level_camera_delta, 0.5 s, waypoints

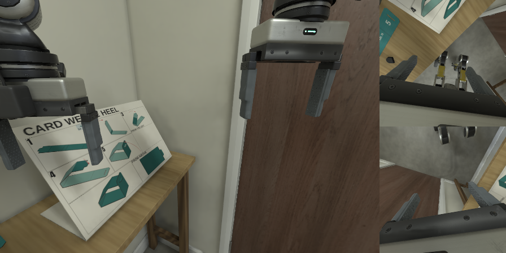R 151 54 243, 0 100 0, -99 0 -10, 110. L -212 124 208, 0 100 0, 99 0 10, 110. Base. Camera 373, 0 33 95, 100 0 0

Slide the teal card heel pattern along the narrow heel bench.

R499500500 L499500500 B500500658
